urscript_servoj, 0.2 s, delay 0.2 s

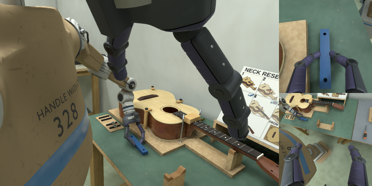R joints 125 48 -42 144 -83 46 -102, 232 -163 536, 32 46 -83, 69 -71 -13, 126, tips 0 -74 146, 0 74 147. L joints 22 60 -45 37 -64 32 76, 270 512 22, 24 -52 -82, -91 -42 0, 21, tips 0 18 145, 0 -20 146. Torso joints 707. Base. Camera 181 -365 612, 10 93 -35, 100 -9 4
servoj([2.1822, 0.8422, -0.7416, 2.5150, -1.4535, 0.8031, -1.7788]) # right
rq_move(0) # right
set_thumb([0.000, -0.074, 0.146]) # right
set_index([0.000, 0.074, 0.147]) # right
servoj([0.3866, 1.0462, -0.7875, 0.6387, -1.1242, 0.5624, 1.3226]) # left
rq_move(212) # left
set_thumb([0.000, 0.018, 0.145]) # left
set_index([0.000, -0.020, 0.146]) # left
set_torso([0.707])
set_base([0.000, 0.000, 0.0000])

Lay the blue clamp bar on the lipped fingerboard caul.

servoj([2.1819, 0.8431, -0.7414, 2.5156, -1.4532, 0.8033, -1.7789]) # right
servoj([0.1877, 1.1448, -0.4945, 0.8982, -1.1724, 0.4505, 1.4237]) # left
rq_move(242) # left
set_thumb([0.000, -0.008, 0.132]) # left
set_index([0.000, 0.019, 0.125]) # left
set_base([0.000, 0.000, -0.0002])
